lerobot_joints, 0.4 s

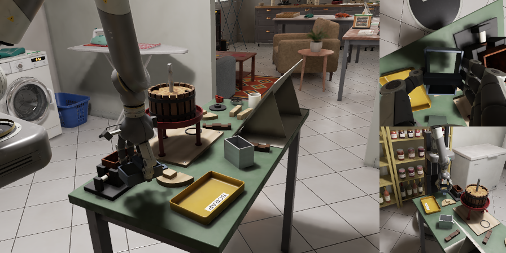R joints 38 33 25 135 -46 20 -52, 421 -79 1004, 2 4 -100, 35 94 4, 69, tips 0 -48 176, 30 45 178, 0 45 178, -30 44 178. Torso joints 952. Base. Camera -202 -735 1495, 74 55 -38, 58 -81 -4
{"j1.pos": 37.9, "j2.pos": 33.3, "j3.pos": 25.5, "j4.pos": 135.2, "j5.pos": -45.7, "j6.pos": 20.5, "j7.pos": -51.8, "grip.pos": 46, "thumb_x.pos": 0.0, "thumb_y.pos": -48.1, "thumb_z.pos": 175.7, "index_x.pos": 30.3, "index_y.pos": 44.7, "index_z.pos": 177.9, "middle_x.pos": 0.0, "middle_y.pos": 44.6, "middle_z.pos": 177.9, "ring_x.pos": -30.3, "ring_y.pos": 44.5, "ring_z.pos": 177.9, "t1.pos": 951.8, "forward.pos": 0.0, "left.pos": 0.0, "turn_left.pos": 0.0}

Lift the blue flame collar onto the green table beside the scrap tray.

{"j1.pos": 31.2, "j2.pos": 40.3, "j3.pos": 12.5, "j4.pos": 133.5, "j5.pos": -48.7, "j6.pos": 10.0, "j7.pos": -42.1, "grip.pos": 36, "thumb_x.pos": 0.0, "thumb_y.pos": -23.0, "thumb_z.pos": 170.1, "index_x.pos": 30.3, "index_y.pos": 30.9, "index_z.pos": 176.0, "middle_x.pos": 0.0, "middle_y.pos": 30.7, "middle_z.pos": 176.0, "ring_x.pos": -30.3, "ring_y.pos": 30.6, "ring_z.pos": 175.9, "t1.pos": 952.0, "forward.pos": -0.2, "left.pos": 0.0, "turn_left.pos": 0.0}
